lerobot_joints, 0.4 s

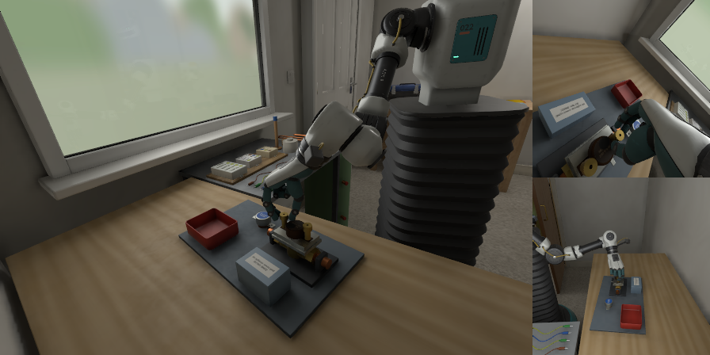R joints 33 14 71 -25 -100 82, 508 -447 114, 2 0 -100, -8 -100 -1, 21, tips 15 29 124, 24 65 125, 6 65 125, -10 40 66, -21 39 59. Torso joints 395. Base. Camera 962 -325 412, -87 -30 -40, -29 95 -8
{"j1.pos": 32.9, "j2.pos": 14.0, "j3.pos": 71.3, "j4.pos": -25.3, "j5.pos": -100.2, "j6.pos": 82.1, "grip.pos": 21, "thumb_x.pos": 14.9, "thumb_y.pos": 29.2, "thumb_z.pos": 124.2, "index_x.pos": 23.9, "index_y.pos": 64.8, "index_z.pos": 125.1, "middle_x.pos": 5.8, "middle_y.pos": 64.8, "middle_z.pos": 124.9, "ring_x.pos": -9.9, "ring_y.pos": 40.1, "ring_z.pos": 66.0, "little_x.pos": -21.1, "little_y.pos": 39.4, "little_z.pos": 59.5, "t1.pos": 394.6, "forward.pos": 0.0, "left.pos": 0.0, "turn_left.pos": 0.0}

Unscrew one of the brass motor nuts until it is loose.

{"j1.pos": 46.4, "j2.pos": 12.5, "j3.pos": 48.4, "j4.pos": -25.6, "j5.pos": -110.4, "j6.pos": 110.7, "grip.pos": 13, "thumb_x.pos": 14.9, "thumb_y.pos": 33.2, "thumb_z.pos": 124.2, "index_x.pos": 23.9, "index_y.pos": 60.8, "index_z.pos": 125.1, "middle_x.pos": 6.8, "middle_y.pos": 60.8, "middle_z.pos": 124.9, "ring_x.pos": -9.9, "ring_y.pos": 40.1, "ring_z.pos": 65.5, "little_x.pos": -20.8, "little_y.pos": 39.4, "little_z.pos": 59.8, "t1.pos": 394.6, "forward.pos": 0.1, "left.pos": -0.1, "turn_left.pos": 0.0}
